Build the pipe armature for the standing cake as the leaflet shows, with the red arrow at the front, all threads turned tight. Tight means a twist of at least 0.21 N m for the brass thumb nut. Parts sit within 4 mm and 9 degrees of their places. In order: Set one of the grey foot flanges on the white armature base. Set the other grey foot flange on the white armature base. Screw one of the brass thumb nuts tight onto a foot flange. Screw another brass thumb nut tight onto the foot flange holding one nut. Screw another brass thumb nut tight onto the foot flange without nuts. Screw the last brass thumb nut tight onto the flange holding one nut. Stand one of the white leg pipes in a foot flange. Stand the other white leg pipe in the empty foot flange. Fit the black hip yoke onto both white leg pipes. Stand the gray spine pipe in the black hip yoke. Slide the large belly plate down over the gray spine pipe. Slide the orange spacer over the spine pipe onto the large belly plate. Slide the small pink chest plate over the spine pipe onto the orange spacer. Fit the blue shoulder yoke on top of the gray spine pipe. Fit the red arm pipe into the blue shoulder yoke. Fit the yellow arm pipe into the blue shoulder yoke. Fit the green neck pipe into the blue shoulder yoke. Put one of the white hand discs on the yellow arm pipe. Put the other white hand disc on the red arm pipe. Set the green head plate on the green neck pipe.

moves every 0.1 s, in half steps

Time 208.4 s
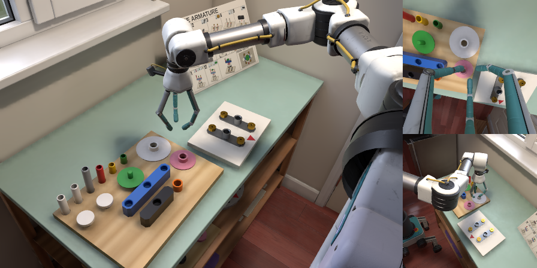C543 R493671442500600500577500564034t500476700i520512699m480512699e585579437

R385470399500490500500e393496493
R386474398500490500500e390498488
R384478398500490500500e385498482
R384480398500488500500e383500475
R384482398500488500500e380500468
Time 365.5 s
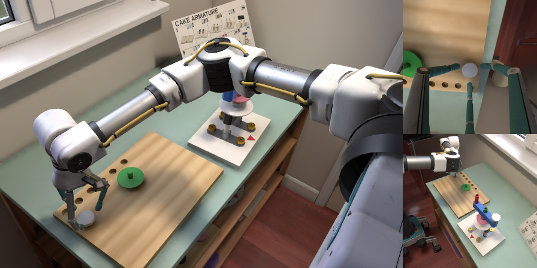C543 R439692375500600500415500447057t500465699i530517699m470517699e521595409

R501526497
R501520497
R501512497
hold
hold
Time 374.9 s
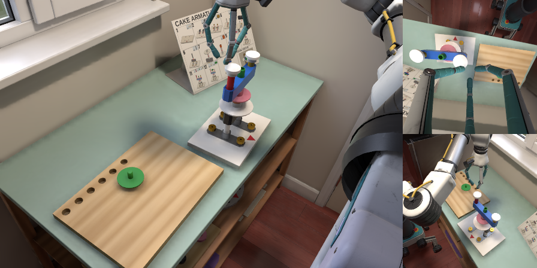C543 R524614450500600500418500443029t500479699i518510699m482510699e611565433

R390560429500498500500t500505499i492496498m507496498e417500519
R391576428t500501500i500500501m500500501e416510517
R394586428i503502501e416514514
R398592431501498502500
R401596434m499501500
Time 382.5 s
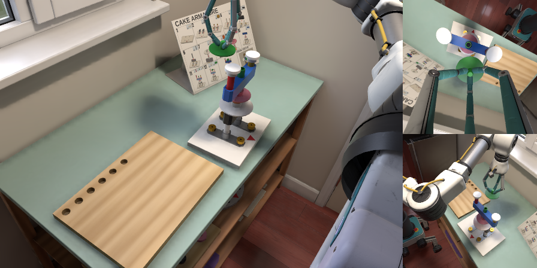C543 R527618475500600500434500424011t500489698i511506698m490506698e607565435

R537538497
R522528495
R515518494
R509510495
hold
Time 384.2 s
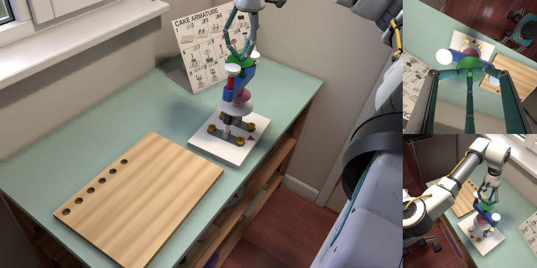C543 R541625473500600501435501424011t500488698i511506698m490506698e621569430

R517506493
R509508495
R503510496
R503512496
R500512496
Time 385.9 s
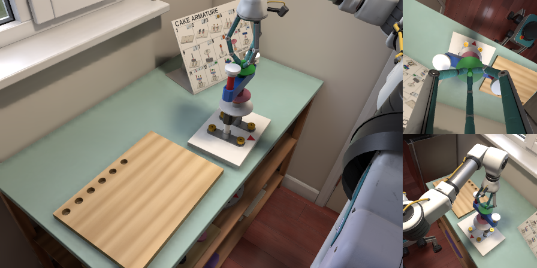C543 R543630473500600500435500424011t500488699i511506698m490506698e624571429

Rt500499500i500501500m499500500
Ri501501500m499501500
Rt500498500i501501500m499501500
Rt500498500i502501500m498501500
Rt500495500i504502500m496502500
Rt500495500i504502500m495503500
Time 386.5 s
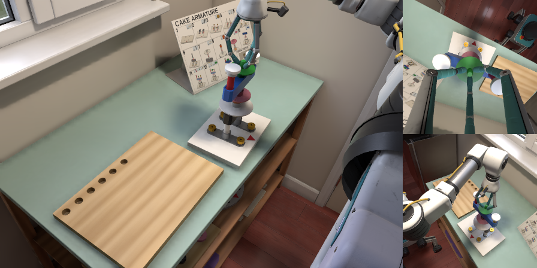C543 R543630473500600500435500424021t500483699i515509699m485508699e624571429

Ri503502501m496502501
Rt500498501i502501501
hold
Rt500499500
hold
hold
Rm500501500
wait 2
R501484497
R500468496t500497500i503502500m497501500
R490440487t500492500i508505500m492504500
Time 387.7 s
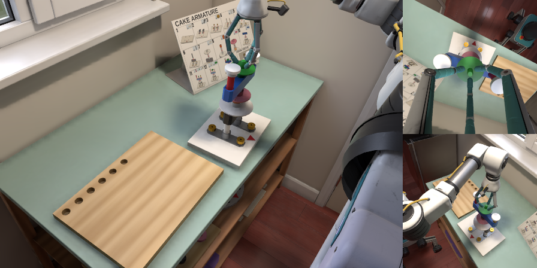C543 R543629473500600500435501424030t500478699i518510700m482511700e624571429

R478418473t500487500i512507500m488506500e479480507
R460402456t500489500i510506500m490506500e469472510
R446400443
R439410435t500498500
R440422437
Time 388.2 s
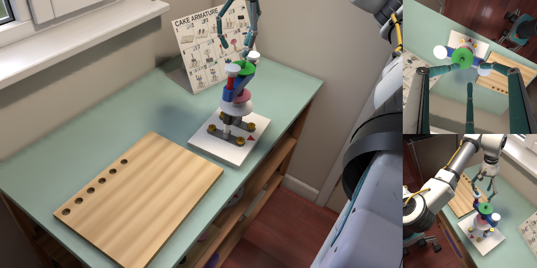C543 R536613466500600501435501424059t500464699i531518700m469518700e618566431

R448438444
R457452451
R464466460
R473476467
R480484477
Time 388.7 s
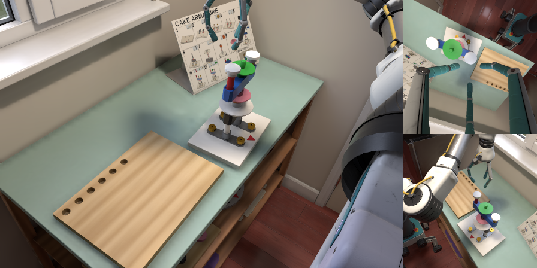C543 R528604457500600501435501424059t500464699i531518700m469518700e611562433

R486488483
hold
R495494491
hold
hold
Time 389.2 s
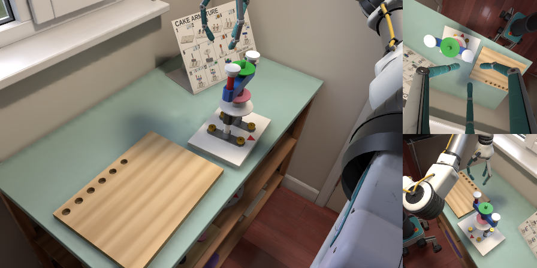C543 R526603455500600501435501424059t500464699i531518700m469518700e609562434

hold
hold
hold
hold
hold
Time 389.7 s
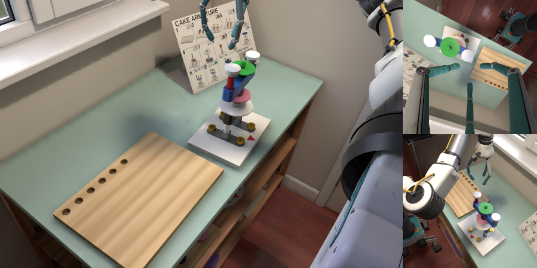C543 R526603455500600500435500424059t500464699i531518700m469518700e609562434

hold
hold
hold
hold
hold
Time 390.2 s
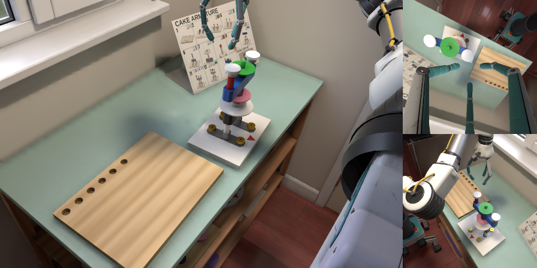C543 R526603455500600500435500424059t500464699i531518700m469518700e609562434

done
